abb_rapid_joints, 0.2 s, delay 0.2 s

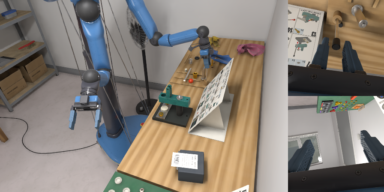R joints 63 -6 131 -8 -61 7, 279 -656 1107, 31 -85 -42, 94 34 0, 94. L joints -3 22 89 -1 -99 3, 602 189 948, 20 1 -98, 0 100 0, 29. Torso joints 749. Base. Camera 802 -1102 1717, -37 70 -61, 91 40 -10
T_ROB_R: MoveAbsJ [62.6,-5.5,131.0,-7.7,-60.9,7.0], vmax, fine, tool0;
T_ROB_R: g_MoveTo 94.0;
T_ROB_L: MoveAbsJ [-3.4,21.5,89.3,-1.0,-99.1,3.3], vmax, fine, tool0;
T_ROB_L: g_MoveTo 29.5;
Set_torso [748.6];
Set_base [0.0,0.0,0.0];

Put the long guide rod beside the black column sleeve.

T_ROB_L: MoveAbsJ [-3.4,21.3,88.7,-1.0,-98.1,3.3], vmax, fine, tool0;
